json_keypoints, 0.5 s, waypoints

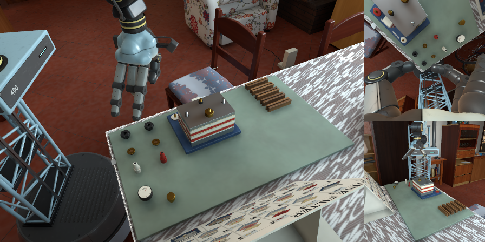R 565 -54 263, -1 -3 -100, -30 -95 3, 36, tips 0 -34 160, 30 124 157, 0 25 159, -30 124 157. Base. Camera 719 -607 709, -9 68 -73, 100 3 -9
{"arm": {"points": [566.5, -51.1, 382.9, 573.8, -27.6, 262.1, 556.6, -81.2, 263.8], "thumb": [0.0, -34.3, 160.3], "index": [30.3, 124.1, 157.5], "middle": [0.0, 25.2, 158.5], "ring": [-30.3, 124.0, 157.3]}, "base": [0.0, 0.0, 0.000]}

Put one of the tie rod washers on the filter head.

{"arm": {"points": [553.6, -62.2, 332.2, 577.2, -51.1, 211.5, 525.1, -76.7, 213.0], "thumb": [0.0, -32.4, 157.7], "index": [30.3, 124.4, 156.9], "middle": [0.0, 28.5, 159.2], "ring": [-30.3, 124.6, 156.5]}, "base": [-0.4, 0.0, 0.001]}
